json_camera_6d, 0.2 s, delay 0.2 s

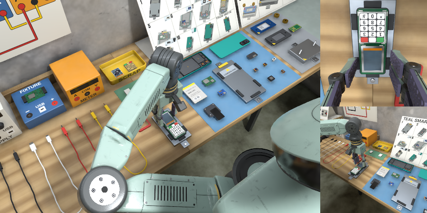R 21 26 960, 1 58 81, -83 46 -32, 51. Base. Camera 1648, -2 -58 -81
{"arm": {"position": [0.021, 0.026, 0.960], "rotation": [0.560, 0.669, -0.488, -0.828, 0.462, -0.316], "gripper": 0.051}, "base": [0.000, 0.000, 0.000]}

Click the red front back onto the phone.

{"arm": {"position": [-0.045, 0.012, 0.961], "rotation": [0.560, 0.669, -0.489, -0.829, 0.462, -0.316], "gripper": 0.058}, "base": [0.000, 0.000, 0.000]}
